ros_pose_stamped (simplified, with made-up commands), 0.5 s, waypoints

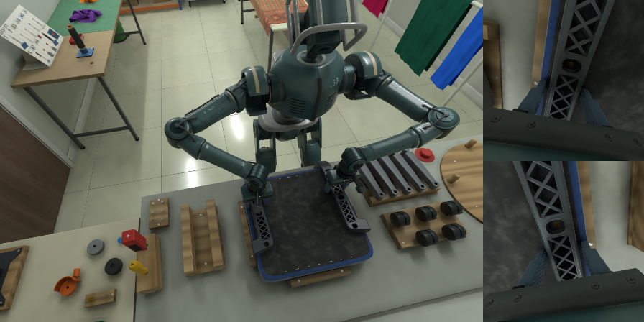R 371 -271 95, 0 -1 -100, 1 -100 1, 60. L 369 62 95, 0 0 -100, 1 -100 0, 60. Base. Camera 766 -377 968, -57 8 -82, 18 98 -3
right_pose: {position: {x: 0.3712, y: -0.2707, z: 0.0951}, orientation: {x: 1.000, y: 0.006, z: 0.002, w: 0.004}}
right_gripper: {position: 0.0602}
left_pose: {position: {x: 0.3690, y: 0.0624, z: 0.0949}, orientation: {x: -1.000, y: -0.003, z: -0.001, w: 0.000}}
left_gripper: {position: 0.0602}
base: {forward: 0.0000, left: 0.0000, turn_left: 0.000}

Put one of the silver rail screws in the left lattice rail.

right_pose: {position: {x: 0.3691, y: -0.2769, z: 0.1348}, orientation: {x: 1.000, y: 0.009, z: 0.002, w: 0.005}}
left_pose: {position: {x: 0.3682, y: 0.0650, z: 0.1362}, orientation: {x: -1.000, y: -0.007, z: 0.001, w: 0.000}}
base: {forward: 0.0000, left: 0.0002, turn_left: 0.000}
